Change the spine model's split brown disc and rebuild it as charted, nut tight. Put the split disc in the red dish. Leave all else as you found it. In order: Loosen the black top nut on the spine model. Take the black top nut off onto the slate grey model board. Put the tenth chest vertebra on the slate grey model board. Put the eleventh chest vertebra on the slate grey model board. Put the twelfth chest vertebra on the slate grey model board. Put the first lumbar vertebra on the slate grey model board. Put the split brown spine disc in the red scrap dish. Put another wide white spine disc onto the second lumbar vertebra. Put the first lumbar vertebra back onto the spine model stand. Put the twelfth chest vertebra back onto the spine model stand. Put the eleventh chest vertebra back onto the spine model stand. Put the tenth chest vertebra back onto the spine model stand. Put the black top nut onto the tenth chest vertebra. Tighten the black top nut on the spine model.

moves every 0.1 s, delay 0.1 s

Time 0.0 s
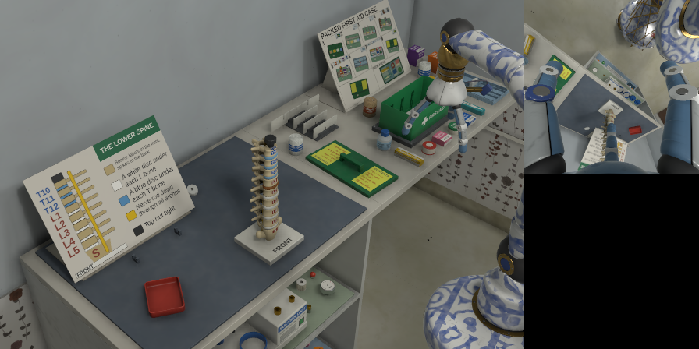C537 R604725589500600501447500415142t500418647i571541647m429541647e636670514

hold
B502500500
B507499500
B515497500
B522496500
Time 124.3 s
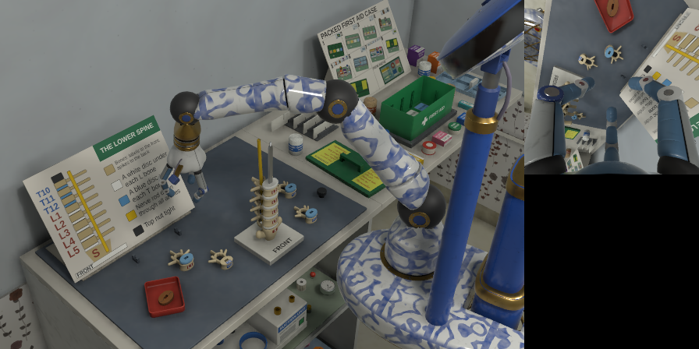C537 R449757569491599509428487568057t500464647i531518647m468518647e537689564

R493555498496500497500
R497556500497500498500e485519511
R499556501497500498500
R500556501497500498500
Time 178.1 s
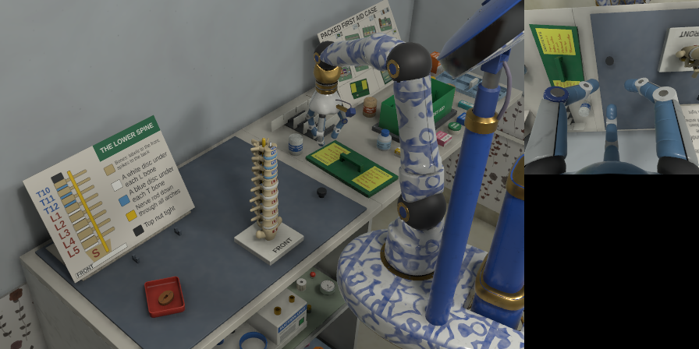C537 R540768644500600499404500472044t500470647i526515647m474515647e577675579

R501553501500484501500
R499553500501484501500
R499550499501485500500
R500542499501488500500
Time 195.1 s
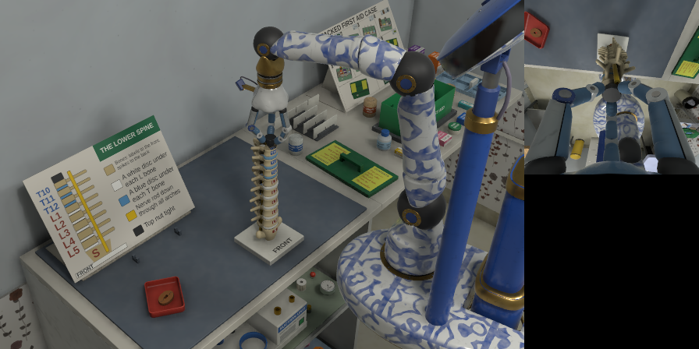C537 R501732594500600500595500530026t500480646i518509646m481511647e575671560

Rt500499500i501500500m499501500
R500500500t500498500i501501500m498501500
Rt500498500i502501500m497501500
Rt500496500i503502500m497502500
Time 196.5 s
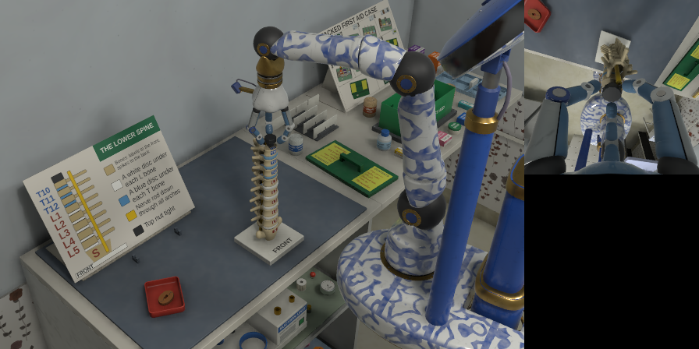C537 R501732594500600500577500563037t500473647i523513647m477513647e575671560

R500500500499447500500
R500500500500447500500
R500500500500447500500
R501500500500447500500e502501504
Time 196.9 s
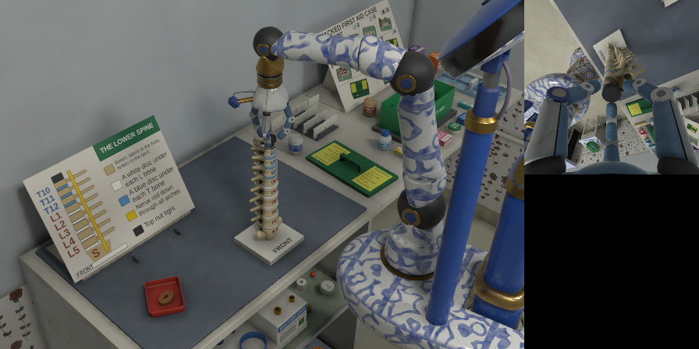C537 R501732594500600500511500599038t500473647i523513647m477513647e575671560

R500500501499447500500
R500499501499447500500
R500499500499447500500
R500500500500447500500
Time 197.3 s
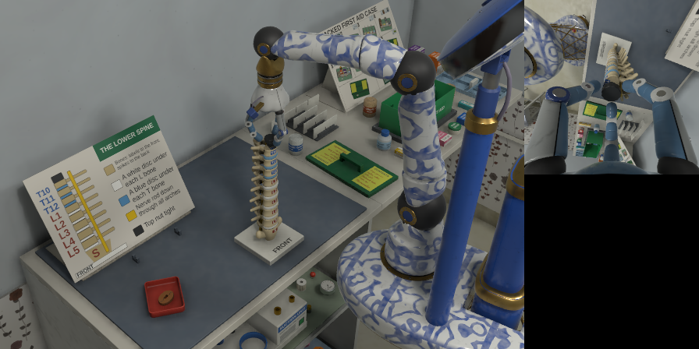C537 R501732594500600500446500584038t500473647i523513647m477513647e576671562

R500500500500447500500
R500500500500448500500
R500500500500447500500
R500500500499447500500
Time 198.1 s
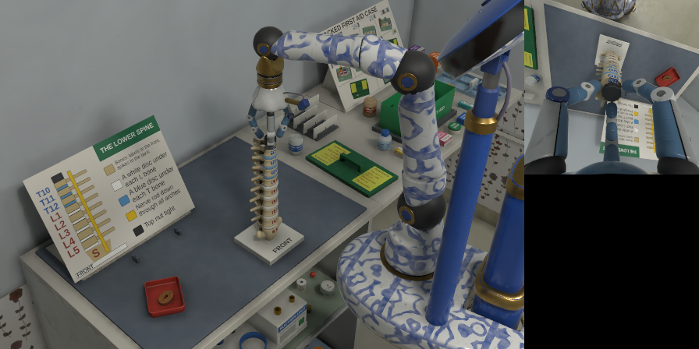C537 R501732594500600500420500440038t500473647i523513647m477513647e576671562

R500500500500447500500
R500500500500447500500
R500500500499448500500
R500499500499448500500
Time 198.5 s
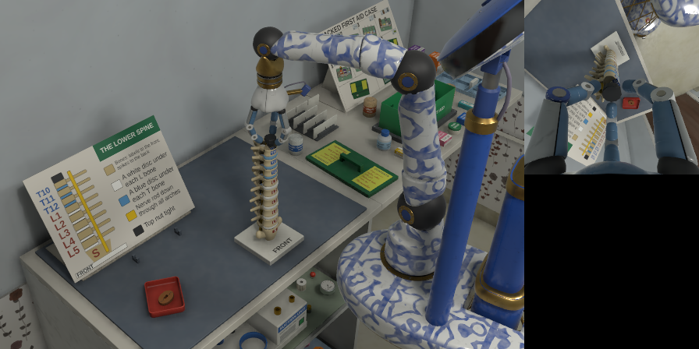C537 R501732594500600500486500401038t500473647i523513647m477513647e576671563

R501499500500447500500t500503500i497499500m503498500
R501500500500447501500t500505500i496498500m505497500
R500500500500451501500t500505500i496497500
R500500500500469500500t500505500i496497500m505497500
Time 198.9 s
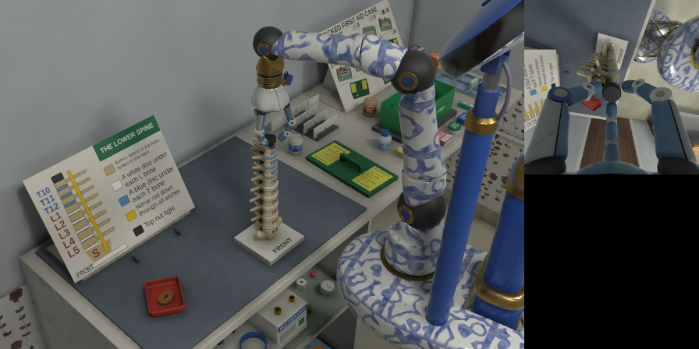C537 R501732594500600500558500419033t500476647i521512647m479512647e576671563

R500500500500488500500t500505500i496497500m501500500
Rt500501500i499499499m502499499
Rt500503498i495497497m507497497
R500500500500504500500t500505497i492495496m510495495
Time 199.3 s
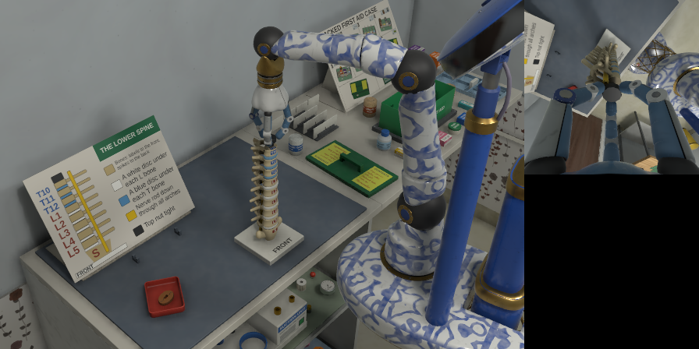C537 R501732594500600500579500439027t500479647i519511647m480511647e576671563

R500500500500523500500i493496497m509496496
R500499500500544500500t500504498m507497497
R500499500500555500500i493498497m507496497
R500499500500557500500
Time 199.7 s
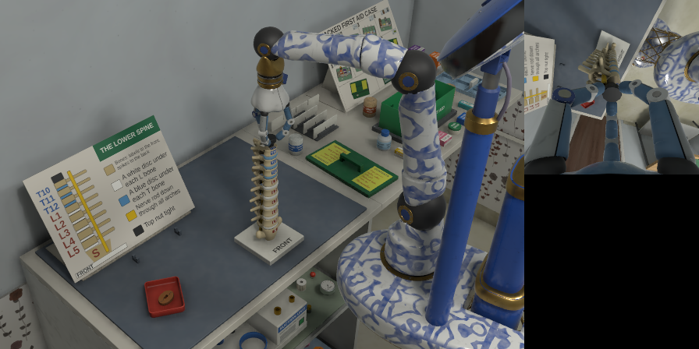C537 R501732594500600500563500423026t500480646i519510646m482511646e576671563

R500499500500558499500t500505498i492497497m507495497
R500499500500558499500i491497497
R500499500501557500500
R500499500501557500500i491498497
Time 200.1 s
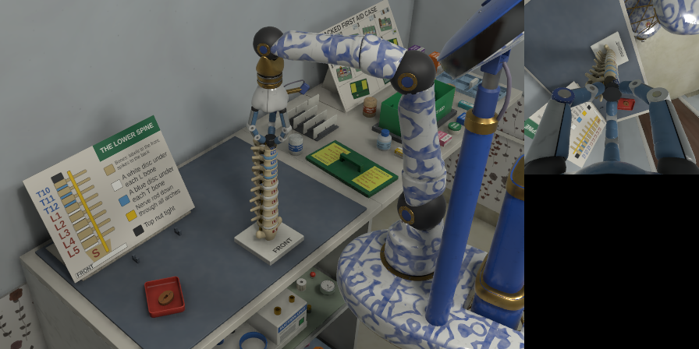C537 R501732594500600500475500403026t500480646i519510646m482510646e576671562

R500499500500557500500
R500499500500557500500
R500499500500557500500
R500499500500557500500
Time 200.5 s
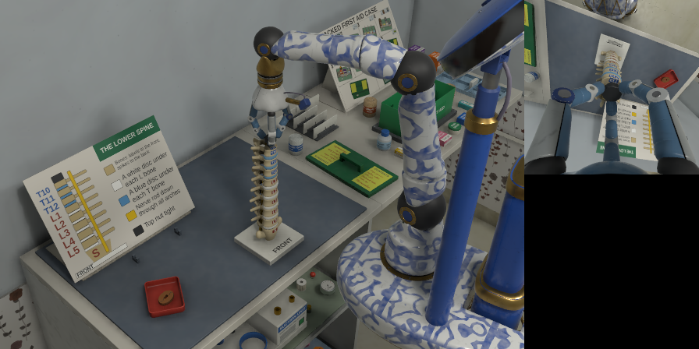C537 R501732594500600500412500453026t500479646i519510647m482510647e576671562

R500499500500557500500
R500500500500557499500t500504498i493499497m504494497
R500500500500558499500t500504499i494499498m503495498
R500500500500558500500t500505498i494498497m504494498
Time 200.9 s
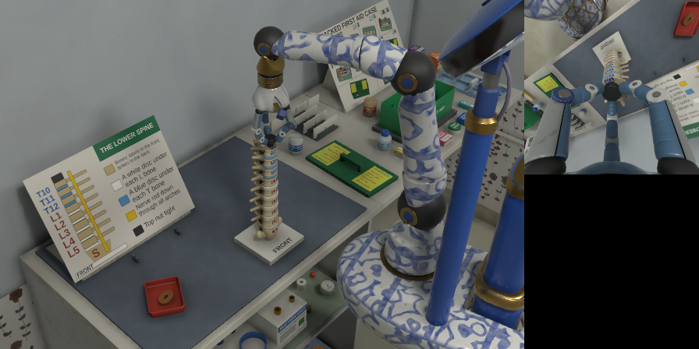C537 R501732594500600500406500534026t500479646i518511646m483511646e576671561

R500500500501558500500t500506498m505495498
R500500500501557500500i494497497m506495497
R500500500500557500500
R500500500500557500500i494497498
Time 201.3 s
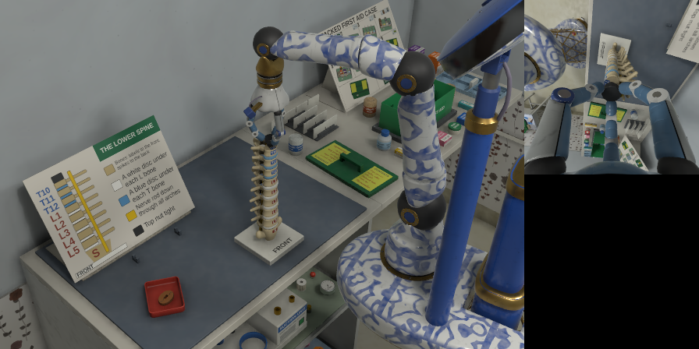C537 R501732594500600500453500588026t500479646i518511646m482510647e575671561

R500500500501557500500
R500499500501557500500
R500500500500557500500
R500500500500558500500
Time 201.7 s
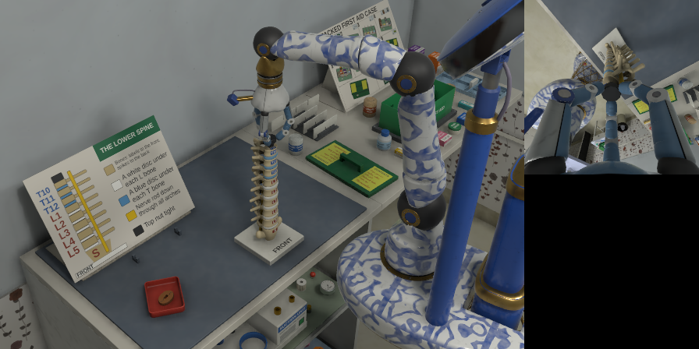C537 R501732594500600500533500594026t500479646i518510646m482510646e575671561

R500500500501557500500
R500500500501553500500t500504498i496498498m504496498
R500499500500534500500t500501499i498499499m501498499
R499499500500513500500t500499500i501500500m499500500
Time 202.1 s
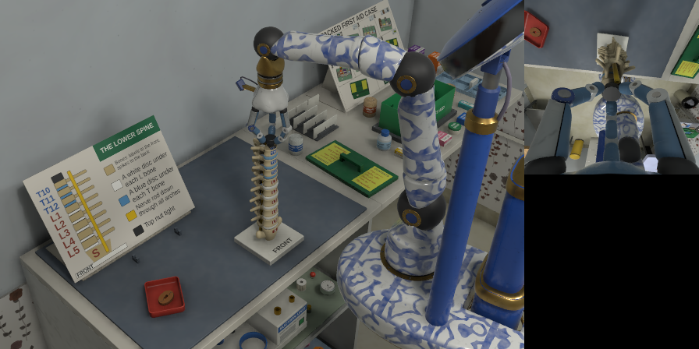C537 R501732594500600500595500530026t500479646i518511646m482510646e575671560

Rt500499500m499501500
R500500500t500498500i502501500m499501500
Rt500497500i502501500m498501500
Rt500496500i503502500m497501500
Ri503501500m497502500
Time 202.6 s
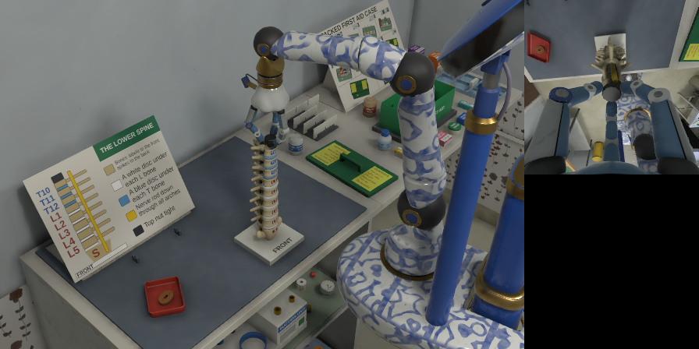C537 R501732594500600500598500519031t500476646i520512646m480512647e575671560

Ri502501500
hold
hold
Ri501500500
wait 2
R500500500500492500500
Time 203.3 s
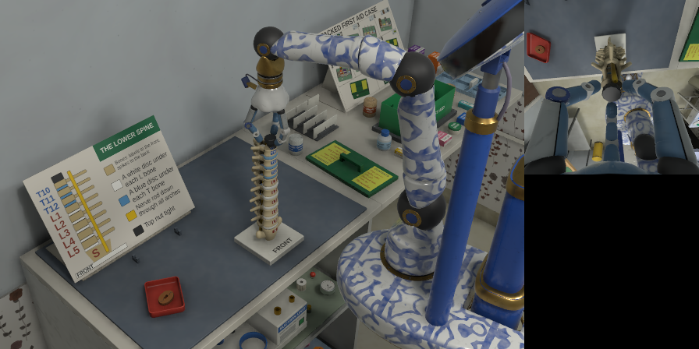C537 R501732594500600500598500519037t500473646i523513647m477513647e575671560

R500501500500482500500
R501501500500467500500
R501500500499453500500
R500500500499446500500
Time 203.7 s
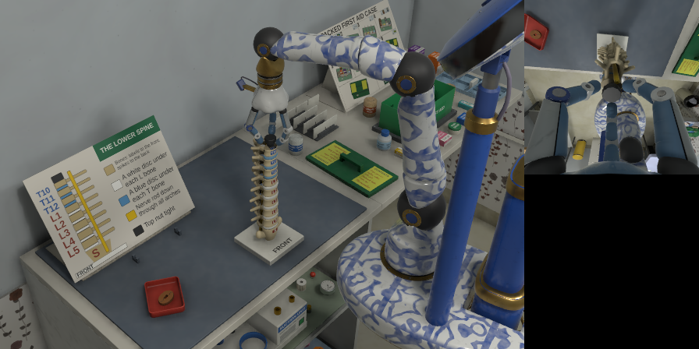C537 R501732594500600500590500544038t500473646i523513647m477514647e575671560

R500500500500445500500
R500500500500444500500
R500500500500444500500
R500500500499444500500
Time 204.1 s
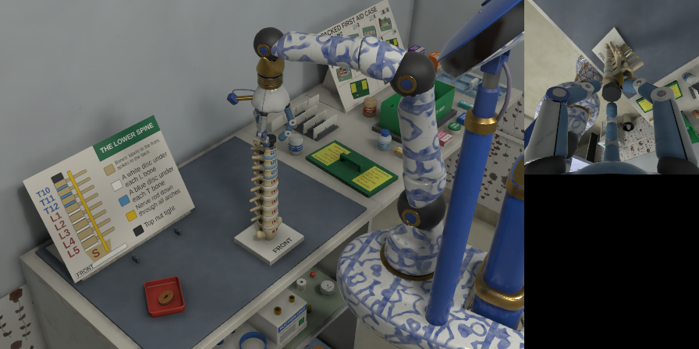C537 R501732594500600500541500591038t500473646i523513647m477514647e576671560

R500500500499445500500
R500499500499445500500e502500504
R500500500500444500500
R500500501500444500500
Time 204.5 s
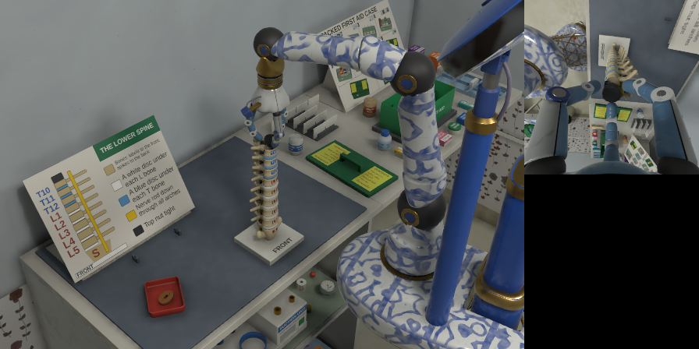C537 R501732594500600500452500588038t500473646i523513647m477514647e576671561

R500500500499445500500
R500500500499445500500
R500500500500445500500
R500499500500445500500
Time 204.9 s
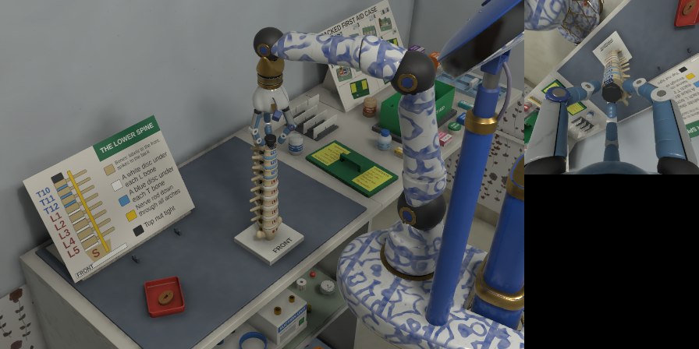C537 R501732594500600500403500525038t500473646i523513647m477514647e576671562

R500499500500444500500
R500500500499444500500
R500500500500445500500
R500500500500445500500
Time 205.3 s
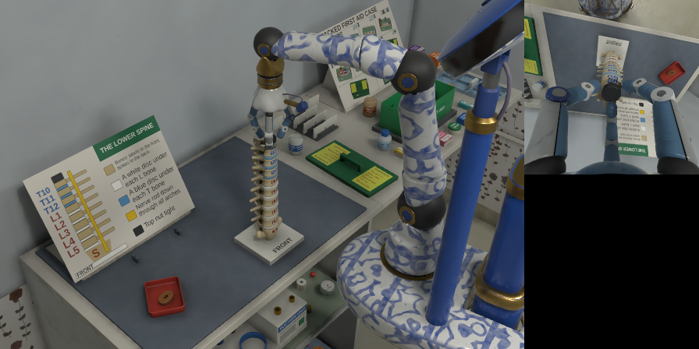C537 R501732594500600500415500447038t500473646i523513647m477514647e576671562

R500500500500444500500
R500500500499444500500
R501500500499445500500
R501500500500445500500
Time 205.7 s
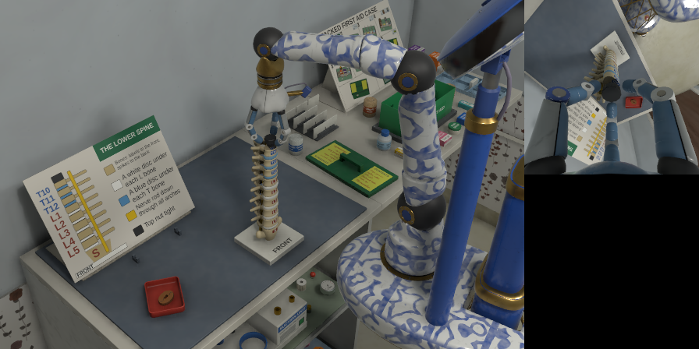C537 R501732594500600500480500402038t500473646i523513647m477514647e576671562

R500500500500444501500t500502500i497499500m503498500
R500499500500445500500t500504500i496498500m505497500
R500499500500448500500t500504500i496498500
R500500500500467500500t500504500i496498500m505497500
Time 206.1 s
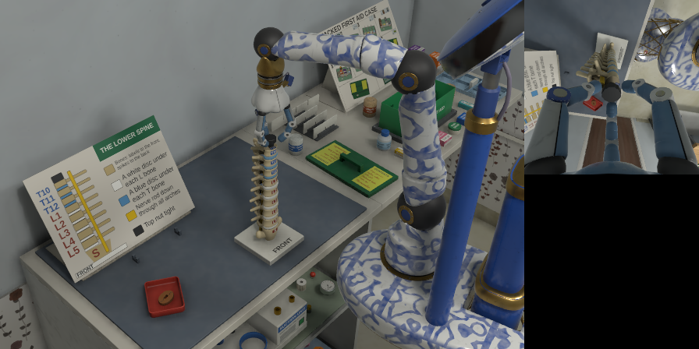C537 R501732594500600500557500418033t500475646i521512647m479512647e576671562

R500500500500488500500t500504500i496498500m505497500
Rt500499500i496497500m501499499
Rt500502499i498498499m504498498
R500500500500504500500t500505498i494496497m508495496
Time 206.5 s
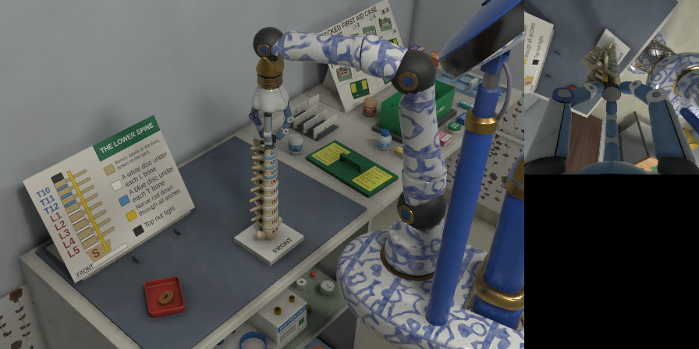C537 R501732594500600500579500438027t500478647i518511647m482510648e576671563

R500500500500523500500t500506498
R500500500500544500500m508496497
R500500500500555500500i494498497
R500500501500557500500i493498497m507495497
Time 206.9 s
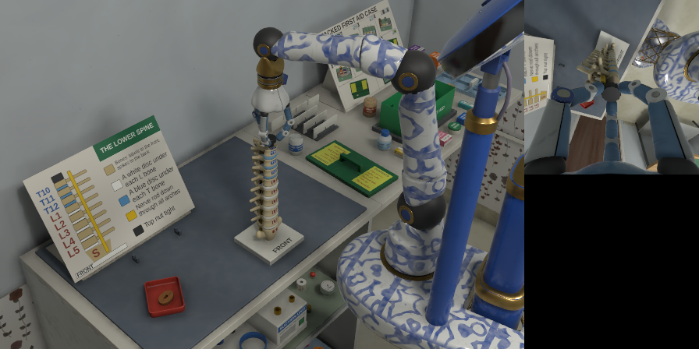C537 R501732594500600500555500416026t500478646i518509647m483510647e576671562

R500500500501557500500m507494496
R501500500501557500500t500505498i492497497
R501500500500557500500
R500500501500558500500
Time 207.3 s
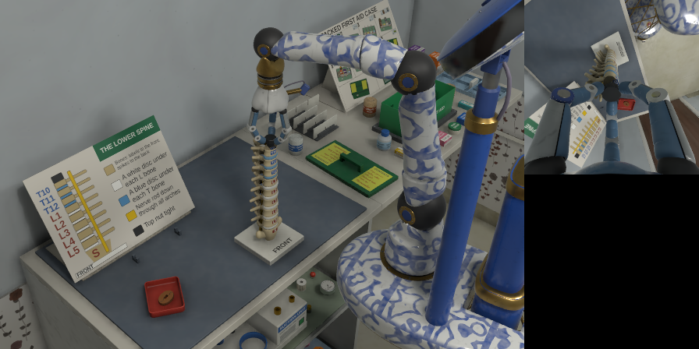C537 R501732594500600501476500403026t500479646i518510646m483510647e576671562

R500499500500557499500i493497497
R501499500500557500500
R501500500500557500500
R501499500500557500500
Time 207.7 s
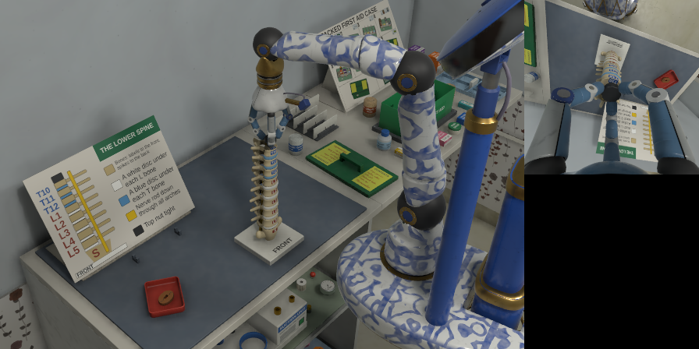C537 R501732594500600500417500444026t500479646i518510646m482510647e576671561

R500500500500557500500
R501500500501557500500i493499497m504488496
R501499501500558499500i493501498m502486497
R502499501500557499500t500506498i495502499m499485498
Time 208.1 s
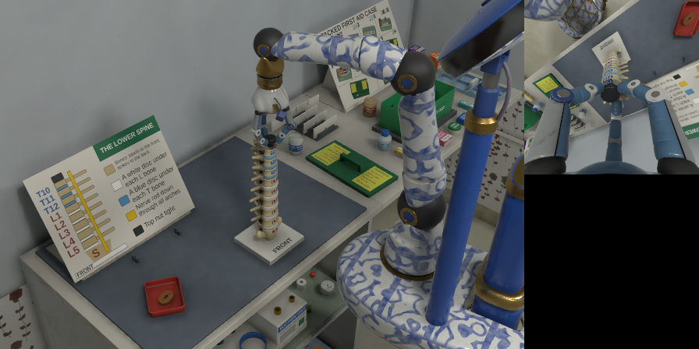C537 R501732594499600500406499534025t500478646i517508646m489517645e576671561

R502500500500557500500
R503500500501557500500
R502500500500558500500
R502500499500557500500i497498498m502487497
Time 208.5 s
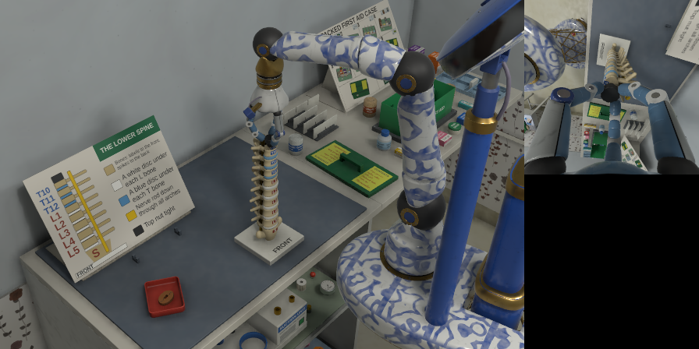C537 R501732594500600500462500592025t500478646i515511646m486515646e575671561

R502500499500557500500
R502500498500557500500
R501499498500557500500
R501499498500553500500t500504498i497499499m504494498
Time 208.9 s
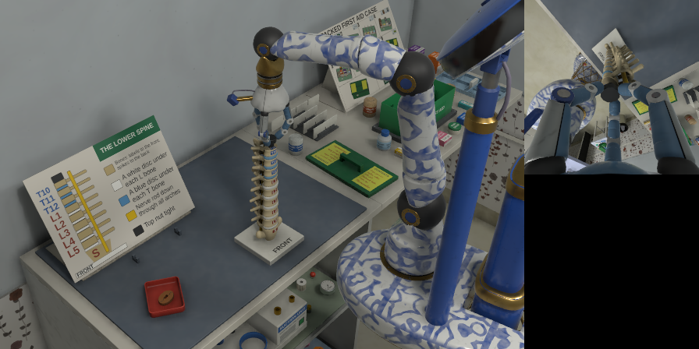C537 R501732594500600500533500594025t500478646i516511645m486514646e575671560

R501500498500534500500t500502500i499500500m501497500
R500499498500513500500t500499500i501500500m499500500
Rt500499500i501501500m498500500
Rt500498500i501501500m498500500
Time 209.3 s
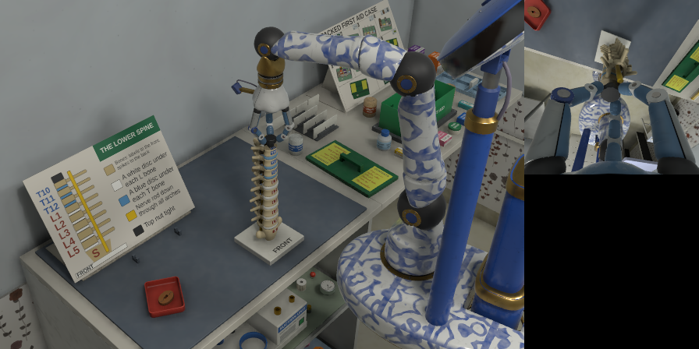C537 R501732594500600500582500557027t500477647i517511646m486516647e575671560

Rt500497500i501501500m498500500
Rt500497500i502502499m497501500
Ri502502499
hold
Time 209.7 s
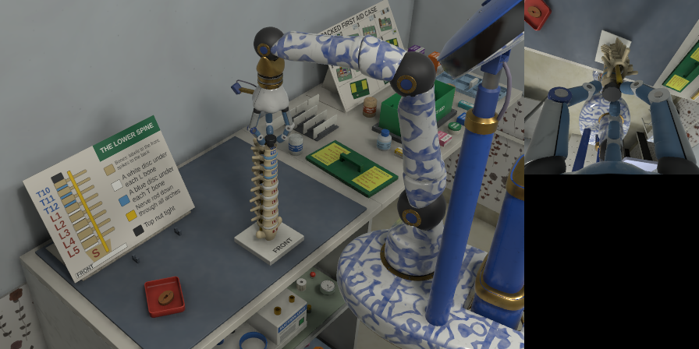C537 R501732594500600500582500558031t500475647i519512646m483516647e575671560

Ri502500501m496499500
Ri502500501m496498500
Rt500499500i502500501m496498500
Rm498498500
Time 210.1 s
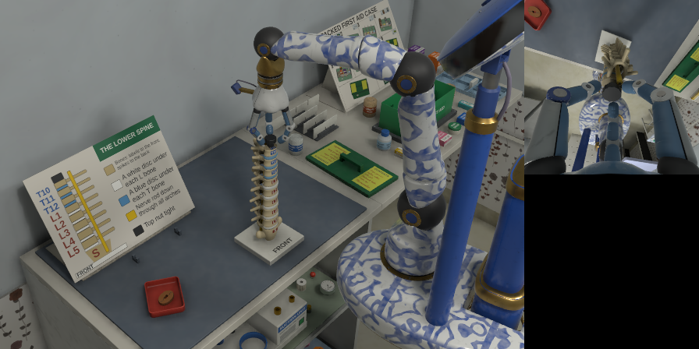C537 R501732594500600500582500558037t500473647i522513646m478515647e575671560

hold
Ri501500500
R500500500500496500500
R500500500500477500500
R500500500500456500500
R501500500500446500500
